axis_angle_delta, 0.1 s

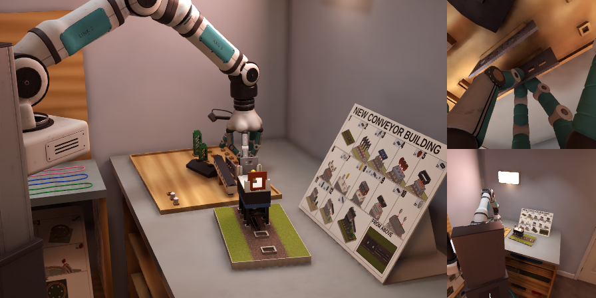R 670 -229 54, 1 0 -100, 75 -66 1, 2, tips 0 -9 147, 109 -35 132, 7 7 148, -6 6 149, -109 -35 132. Base. Camera -912 -1141 661, 81 50 -30, 52 -85 -2

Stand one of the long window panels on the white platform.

position: 0.0 0.0 1.3; gripper: 0.0; thumb: 0.0 0.4 -0.2; index: -0.3 0.1 0.3; middle: -0.4 -0.2 -0.3; ring: 0.5 -0.5 -0.4; little: 0.4 0.1 0.3
base: 0.0 0.0 0.0
